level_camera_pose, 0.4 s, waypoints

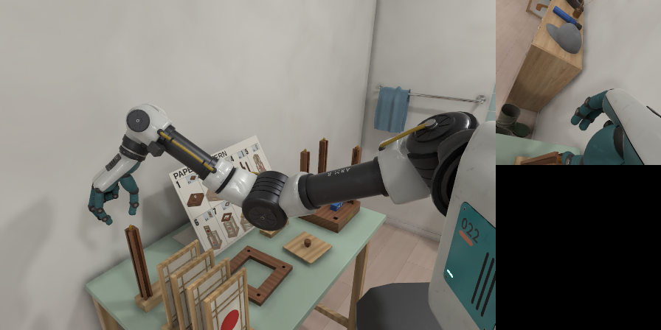R -307 409 635, 0 100 1, -86 0 -51, 37, tips 15 21 124, 23 73 126, 6 73 126, -10 40 66, -21 39 60. Base. Camera 714, -2 43 90, 100 4 0
R423602409500600501414500449037t500500500i500500500m500500500r500500500l500500500 B500500500

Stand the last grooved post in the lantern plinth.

R425606414500600500433500426038t500499500r500500499
